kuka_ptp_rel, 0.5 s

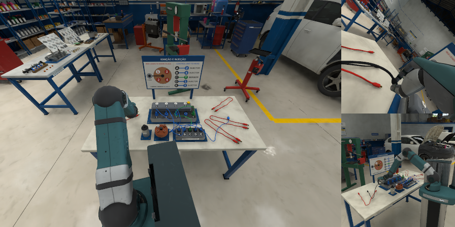R joints 92 46 101 -24 -7, 52 -671 933, -8 -35 -93, 7 -94 34, 2, tips 15 35 124, 16 58 125, 7 45 63. Torso joints 673. Base. Head -103 45. Camera -78 94 1628, -16 -69 -71, -98 22 0

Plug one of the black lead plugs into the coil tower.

PTP_REL {A1 3.61, A2 -8.83, A3 14.06, A4 -5.58, A5 23.72}
GRIP(0.2)
